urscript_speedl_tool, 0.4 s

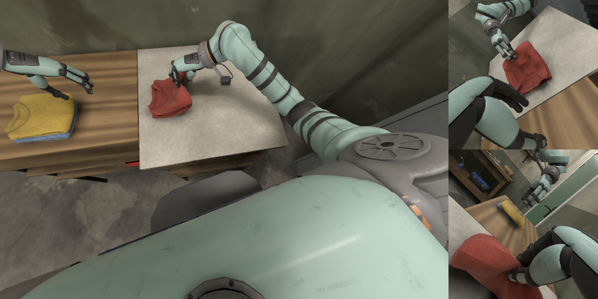R -118 399 343, -38 92 -3, -92 -39 -9, 0, tips 13 30 106, 18 42 106, 3 44 105. L -366 349 259, 0 100 0, -91 0 -42, 44, tips 13 -11 105, 18 -68 106, 4 -68 105. Base. Head -20 63. Camera 477, 6 95 30, 100 -6 0

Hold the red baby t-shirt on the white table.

speedl(in_tool([-0.001, 0.061, -0.038, -0.05, 0.03, -0.01]), a=5) # right
rq_move(255) # right
set_thumb([0.000, 0.000, 0.000]) # right
set_index([0.000, 0.000, 0.000]) # right
set_middle([0.000, 0.000, 0.000]) # right
speedl(in_tool([0.000, 0.000, 0.000, 0.00, 0.00, 0.00]), a=5) # left
rq_move(116) # left
set_thumb([0.000, 0.000, 0.000]) # left
set_index([0.000, 0.000, 0.000]) # left
set_middle([0.000, 0.000, 0.000]) # left
set_base([0.000, 0.000, 0.000])
set_head([0.00, 0.00])
